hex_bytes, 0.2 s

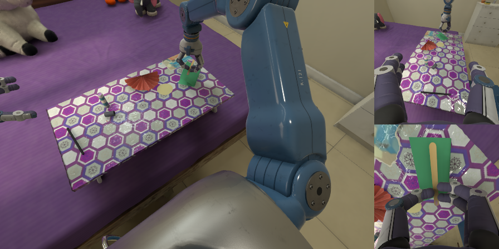R 20 494 616, 0 100 -1, 96 0 -28, 4, tips 0 -12 130, 12 9 131, -12 9 131. L -424 317 279, 66 38 65, 71 -1 -71, 126, tips 0 75 145, 12 -74 147, -12 -74 147. Camera 733, 1 84 54, 100 -1 0

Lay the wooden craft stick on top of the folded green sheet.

800800800800800800FFF800800800800800800800800800800800800800800800000800800800800800800800800800
